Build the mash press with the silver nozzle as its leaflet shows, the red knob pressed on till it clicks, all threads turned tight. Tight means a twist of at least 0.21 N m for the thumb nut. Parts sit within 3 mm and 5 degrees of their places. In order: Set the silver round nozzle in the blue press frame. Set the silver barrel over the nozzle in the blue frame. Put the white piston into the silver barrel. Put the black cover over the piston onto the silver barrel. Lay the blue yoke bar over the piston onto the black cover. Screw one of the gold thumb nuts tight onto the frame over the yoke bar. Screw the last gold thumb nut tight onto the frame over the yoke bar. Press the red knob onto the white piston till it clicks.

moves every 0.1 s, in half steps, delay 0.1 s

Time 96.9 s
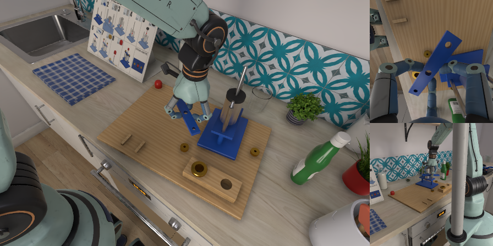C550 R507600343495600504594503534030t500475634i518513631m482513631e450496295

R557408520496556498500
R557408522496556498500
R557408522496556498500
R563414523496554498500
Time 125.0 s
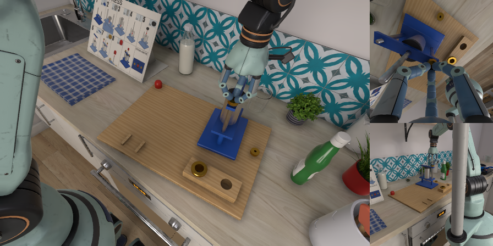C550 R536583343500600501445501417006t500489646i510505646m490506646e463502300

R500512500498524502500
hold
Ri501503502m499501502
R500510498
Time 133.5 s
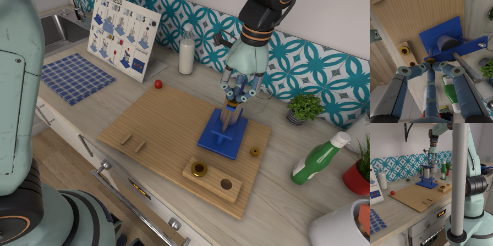C550 R536582343500600501590500544007t500489647i509506646m490506647e463502300

R500500500500392500500
R500500500498390500500
R500500500498390500500
R500502500500388500500
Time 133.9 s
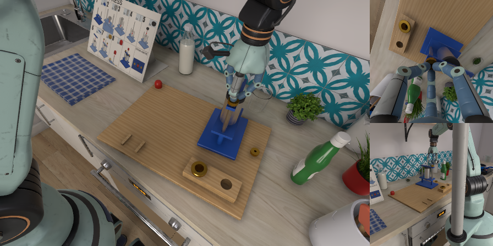C550 R536582343500600500539500592007t500489647i509506646m490506647e463502300

R500500500500390500500
R500500500500392500500
R500500500500392500500
R500500500500390500500
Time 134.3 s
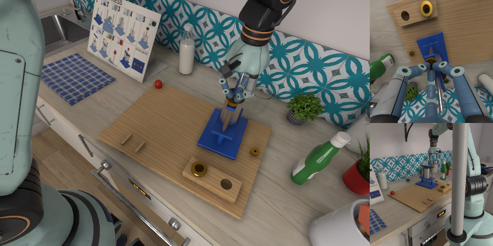C550 R536582343500600501460499592007t500489647i509506646m490506647e463502300

R500500500500388500500
R500500500500392500500
R500500500500392500500
R500500500500392500500
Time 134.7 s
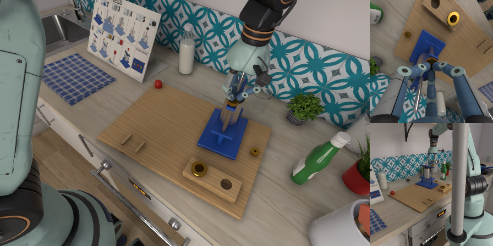C550 R536582343499600501405499532007t500489647i509506646m490506647e463502300

R500502500500398498500
R500510500500434498500
R500518500500484500500
R500516500500542500500
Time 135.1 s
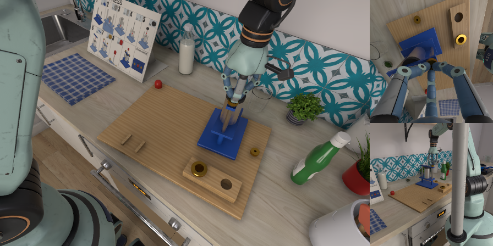C550 R536583343500600501403500474006t500489647i509506646m490506647e463502300

R500512500500588500500t500499500
R500512500500608502500m500499500
R500512500500610502500
R500512500500612502500
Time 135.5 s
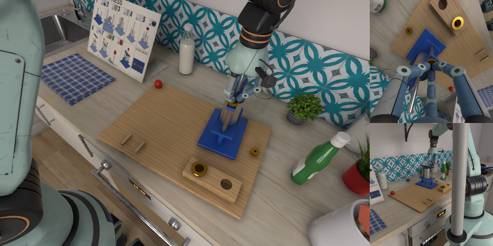C550 R536583343500600501406500535006t500489646i510505646m490506646e463502300

R500512500500612502500i501501501
R500512500500612502500m500500501
R500512500500614502500t500499501
R500512500500610502500
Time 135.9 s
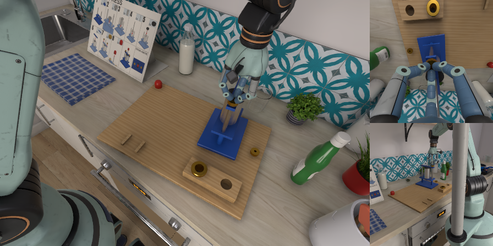C550 R536583343500600501463499593006t500489646i510505646m490506646e463502300

R500512502500612502500
R500512502500612502500i501501501
R498512502500610502500m499500501
R500512502500610502500
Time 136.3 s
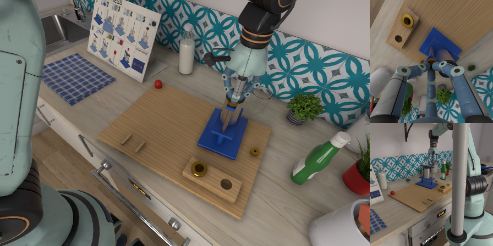C550 R536583343500600500543500590006t500489646i510505646m491506646e463502300

R500512502500612500500i501502501
R500512502500612500500
R500512502502614500500
R500512504502612500500t500499501
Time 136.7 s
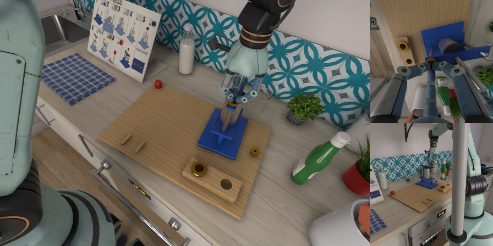C550 R536583343500600500595500530006t500489646i510505646m491506647e463502300

R500512504500612502500
R502512504500612502500
R502512502500610500500m498500501
R502512502500610500500t500499501i501502502
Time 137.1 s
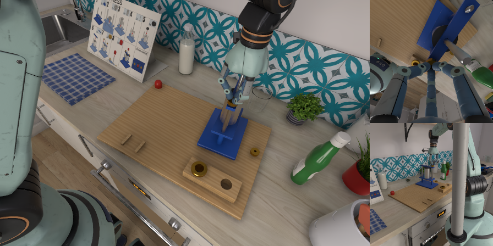C550 R536583343499600500587501451006t500489647i510506646m490506647e464502300

R502512502500612500500
R502512502500614500500
R502512502500612500500i502502501
R502512502500612500500
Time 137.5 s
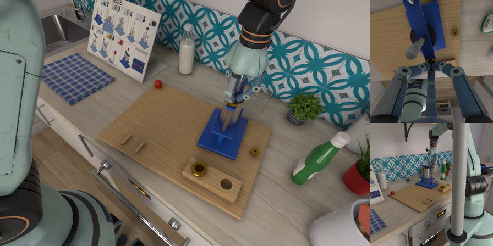C550 R536583343500600501524501403006t500489647i509506647m490506647e463502300

R502512500500612500500
R502512500500612500500t500498501
R502512500500606500500i502502501
R502512500498568502500i503502501
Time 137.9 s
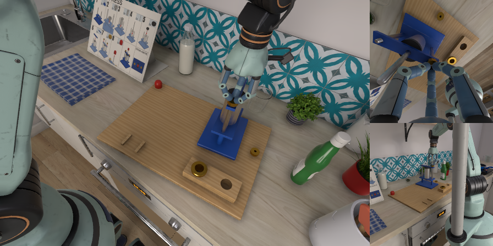C550 R536583343500600501438501421006t500489647i509506647m490506647e463502300

hold
hold
R502512500500502500500
hold
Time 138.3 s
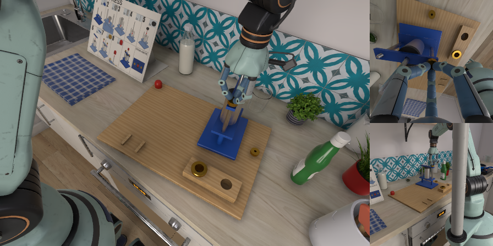C550 R536583343500600501430500428007t500489647i510506647m490506647e464502300

Rt500497501
R502510500
R502502500
R502494500500494500500m498499501
R502492500500456500500
R500494500500416500500t500501500i499499500m500500499
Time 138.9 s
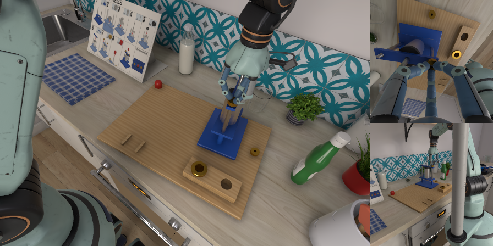C550 R536583343500600501431500427010t500487647i512507647m489506647e463502300

R498500500500398500500t500502499m501501499
R500500500500394500500i498499499
R500500500500394500500i499499499
R500500498500396500500
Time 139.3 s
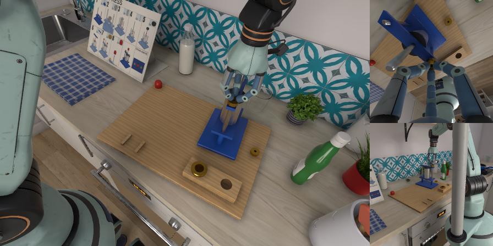C550 R536582343500600501495501400008t500488647i511506647m490506646e463502300

R500500500500394500500
R500500500500394500500
R500502500500392500500
R500502500500392500500
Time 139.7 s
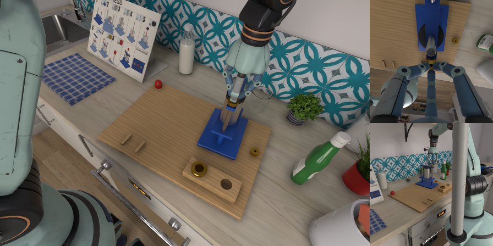C550 R536582343500600500575500434007t500489647i510506646m490506646e463502300

R500500500500394500500
R500500500500396500500
R500500500500392500500
R500500500500394500500
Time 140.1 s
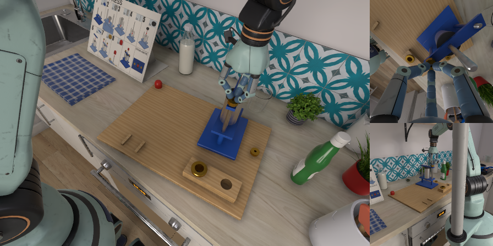C550 R536582343500600500600500498007t500489647i510506646m490506646e463502300

R500500500500396500500
R500500500500396500500
R500500500500394500500
R500500500500392500500
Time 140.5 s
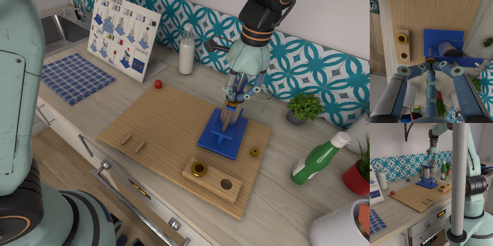C550 R536582343500600501564499577007t500489647i510506646m490506646e463502300

R500502500498392500500
R500502500498392500500
R500500500500394500500
R500500500500394500500
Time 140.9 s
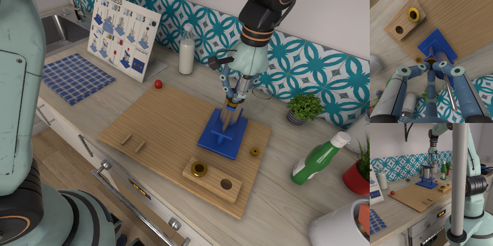C550 R536582343500600500499500600007t500489647i510506646m490506646e463502300

R500500500500394500500
R500500500500392500500
R500500500500394500500
R500502500500402500500
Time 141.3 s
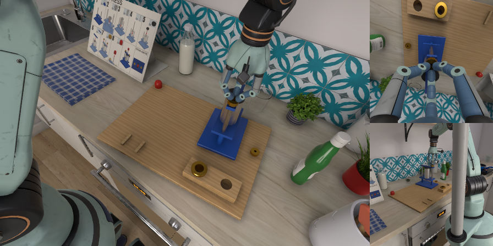C550 R536582343500600501421499561007t500489647i510506646m490506646e463502300

R500510500500438500500
R500518500500486500500
R500514500500542500500
R500512500500588500500
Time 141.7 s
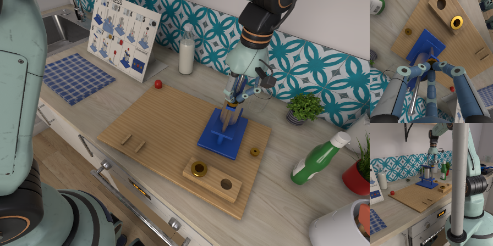C550 R536583343500600501404500530007t500489646i510506646m490506646e464502300

R500512500500610500500
R500512500500612502500m500499501
R500512500500612502500t500502499i497499499m502498499
R498512502500612502500t500505498i493497497m507496497
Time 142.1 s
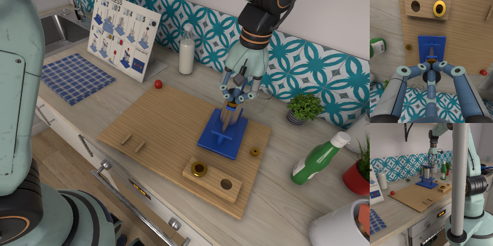C550 R536583343500600501448500585007t500489646i510506646m490506646e463502300

R498512502500614502500t500506497i492496496m507495496
R500510500500612502500t500504498
R500508500500612500500i496498498
R500508500500612500500t500501500i497499499m503498499
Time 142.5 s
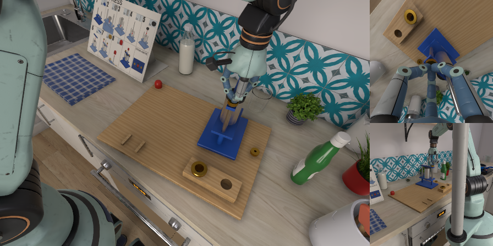C550 R536584343500600500528500596000t500493644i507503644m494504644e464502300

R500508500500616500500
R500508502500612502500
R500508502500612500500m502498499
R500508502500616500500i498499499m501498499
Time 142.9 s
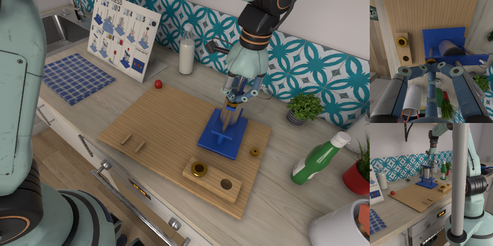C550 R536584343500600500589500545000t500493644i507503644m494505645e464502300

R500508502502614500500t500500501i499500500
R500508502502612500500m500499500
R502508502500614500500t500499501
R502508502500614500500i499500500
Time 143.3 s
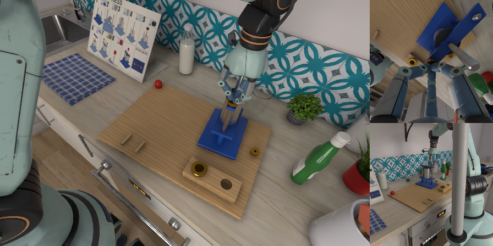C550 R536584343500600501593500464000t500493645i507504645m493505645e463502300

R502508502500614500500t500498501i500500501m500499500
R502508502500614500500m499499501
R502508502500614500500t500498501i501501501m499500501
R502510500500606500500t500498501m498500501
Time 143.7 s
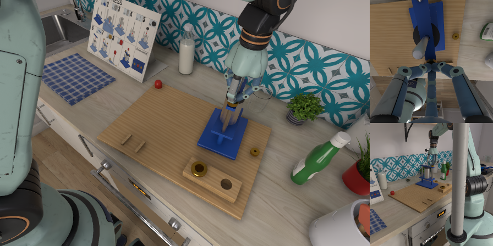C550 R536584343500600501535501406000t500492645i508503645m493505645e463502300

R500510500500568500500t500498501
hold
hold
hold
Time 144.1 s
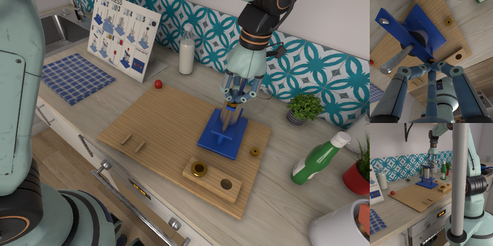C550 R536584343500600501487501401001t500491645i508503645m493506645e463502300

R502502502t500496501i502503501m496500501
R502494500500496502500t500490502i507506502m491503502
R502494500500460500500t500485501i513509501m486507501
R500496500500420500500t500486501i513508501m487507501
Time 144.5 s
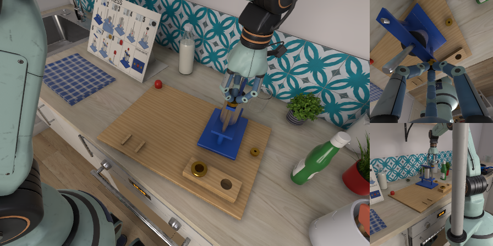C550 R536583343499600501492501400013t500485646i512506646m488507646e463502300

R498498500500402500500t500491500m491505500
R500500500500400500500i505503500
R500500500500398500500
R500500500500396500500
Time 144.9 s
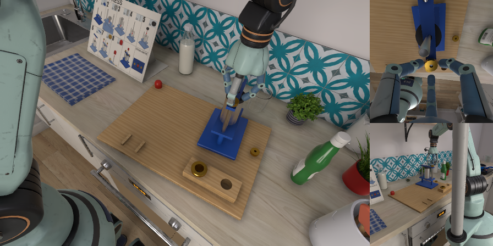C550 R536583343500600501560501420037t500473647i523513647m477513647e463502300

R500500500500396500500
R500502500500406500500
R500510500500442500500
R500518500
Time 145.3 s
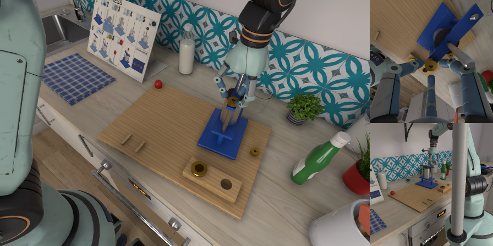C550 R536583343500600501598500479038t500473647i524514647m477513647e463502300

R500516500
R500512500500500500500
R500508500
hold
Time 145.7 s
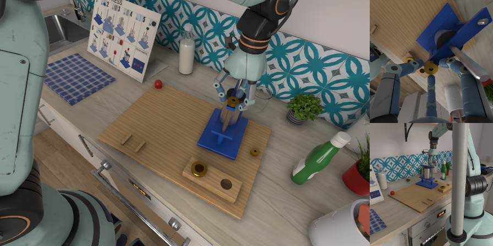C550 R536586343500600500598500482038t500473647i524514647m477513647e464503300

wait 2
Rt500505500i491495500m504498500
hold
Rt500505500i495497500m504498500
Rt500505500m504498500
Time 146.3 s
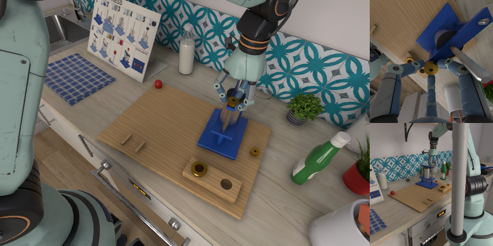C550 R536586343500600500598500482029t500477647i518510647m479512647e464503300

Rt500501500m504498500
Rt500501499i497498499m501499499
Rt500509496i487493494m510494495
Rt500517492i478487487m519488488
Rt500522489i473484482m525485484
Rm525486484
R500498500500512500500
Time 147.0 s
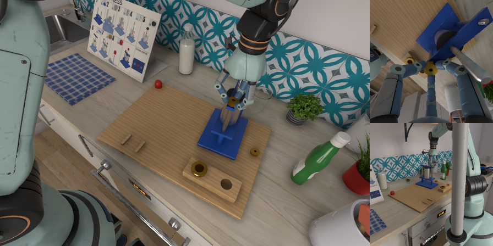C550 R536587343500600500598500482023t500480646i516509646m482510646e464503300

R500498500500532500500
R500498500500546500500
R500498500500550500500
R500498500500552500500
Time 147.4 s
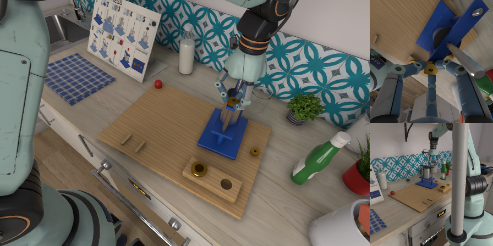C550 R536587343499600501593501463023t500480646i517508646m484511646e464503300

R500498500500552500500i473487482m522484484
R500498500500550500500
R500498502500550500500i472489482m521482485
R500498502500552500500
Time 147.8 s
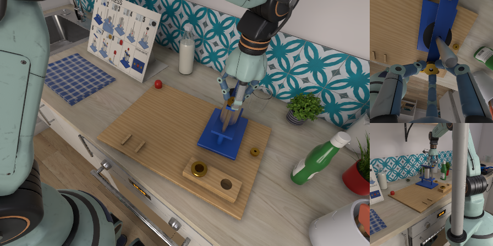C550 R536587343499600501569501428023t500480646i518507646m485512645e464503300

R500498502500552500500
R500498502500546500500i470491482m519480485
R498498500498532500500m519477484
R498498500498520500500i471495484
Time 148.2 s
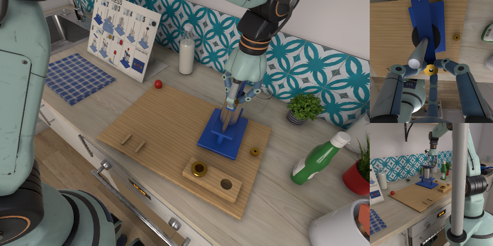C550 R536587343499600501543501410022t500481646i517504646m486515646e464503300

R498498500500516500500i470496484m518474484
R498498500500516500500i470497484m517473484
R496498500500518500500i470498484m516471484
R498500500500498500500
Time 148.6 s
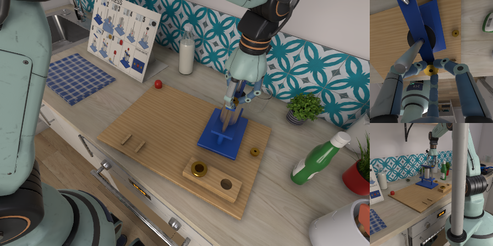C550 R536587343499600500530501405022t500481646i517503645m486516645e464503300

Rt501520490i469500484m516470484
Rt501520489m516469483
hold
Rt501520489i470501484m516469482
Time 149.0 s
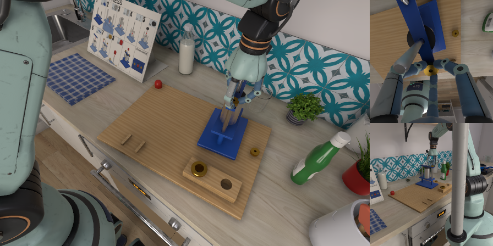C550 R536587343500600500531501405022t500481646i516504645m485515646e464503300

Rt501515493i476498489m515476487
R498496500t500505498i492499497m506493497
R498488500t500499500i501500500m500501500
R500468498t500497500i502502500m497501500
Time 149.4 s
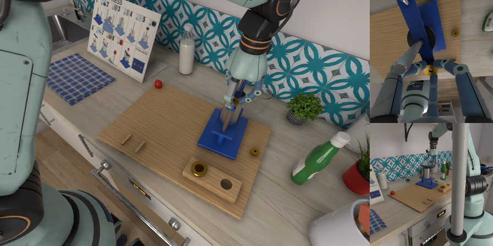C550 R536586343499600500531501405024t500480646i517504646m485516646e464503300

R507450488t500495500i503503500m496501500
R529464462500506500500t500485500i514511500m486504500
R557492438500510500500i513511500m487503500
R579520440500512500500t500491500i510509500m490501500
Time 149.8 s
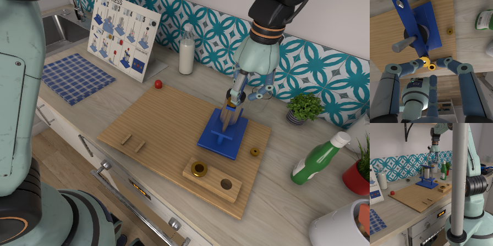C550 R540579338500600501528501404042t500470646i525511646m476518646e464502299

R589538458498514500500
R588548496498512500500
R582558524498512498500i500501500
R560580528500510498500
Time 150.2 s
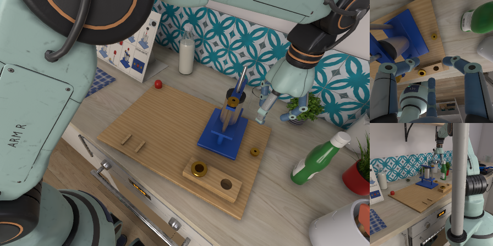C550 R559587332499600500519500402055t500464646i531517646m470518646e478511299

R535600519500508498500
R511608509
R500612504
R498610502
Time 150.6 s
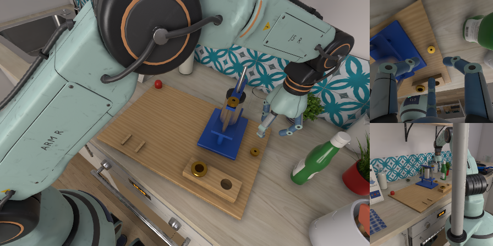C550 R566608335499600500514500401055t500464646i531517646m469518646e489521304

R500602500
R500578500
R498552500
R498526500
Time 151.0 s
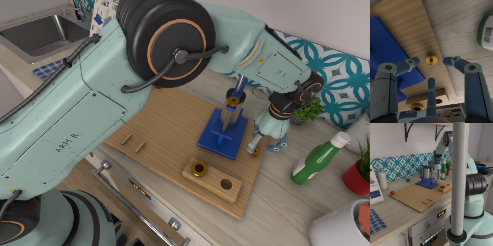C550 R566628335500600500514500401055t500464646i531517646m469518646e493528306

hold
hold
hold
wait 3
R500516500t500511500i490495500m510494500
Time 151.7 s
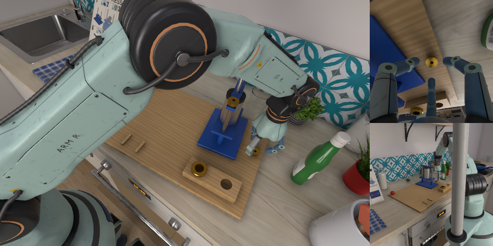C550 R566630335500600500514500401055t500464646i531517646m469518646e494529306

R500532500
R500536500t500511500i490495500m510493500
R500530500t500511500i490494500m509494500
Rt500503499i497498499m504498499
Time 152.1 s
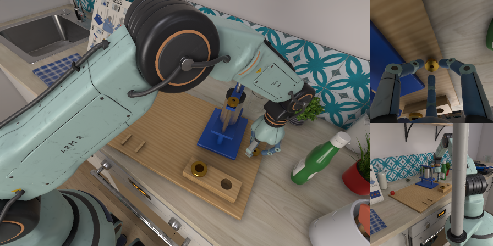C550 R566635335500600500514500401034t500475646i522513646m478513647e495531307

R500504500t500505497i493495496m508496496
Rt500508495i488493493m512493493
Rt500506498i492496497m507496497
hold
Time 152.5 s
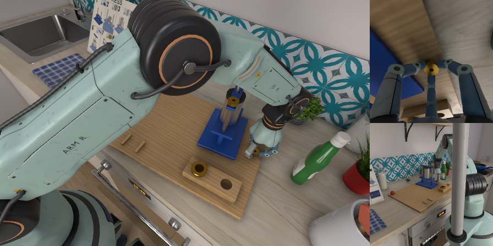C550 R566637335500600500514500401025t500479645i518510645m483510645e496532307

hold
Rm506496497
hold
hold
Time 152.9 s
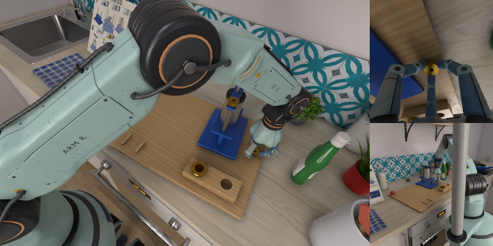C550 R566637335500600500514500401025t500479646i518511646m483510646e496532307

hold
hold
R500474500
R500446500
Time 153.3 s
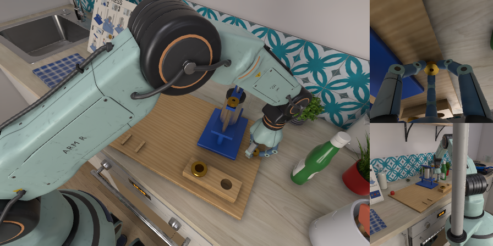C550 R566637335500600500514500401025t500479646i518511646m483510646e496532307

R500418500
R500398500
R500392500t500506498i491495496m507495497
R500392500t500507497i490494495m509494496
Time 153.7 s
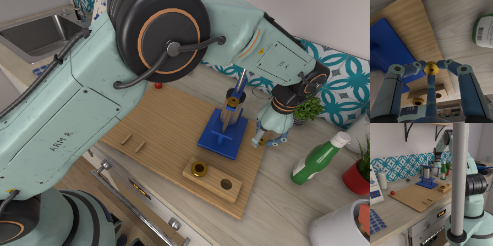C550 R566618335500600500514500401025t500479646i518511646m483510646e492525305

R502402500500496500500t500508496i489494494m510493495
R502412504500486500500
R501428514500464502500m510494495
R502442524498440502500i490494495
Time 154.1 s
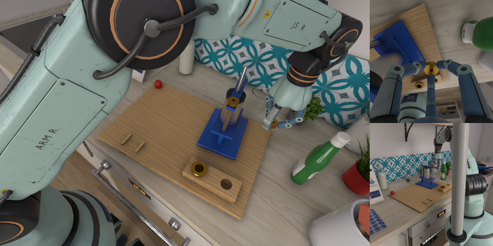C550 R566597336501600500522500403024t500480645i518510645m482509646e487519303

R503454534498430500500
R503460544500428500500
R500464550500428502500
R498468550500428502500
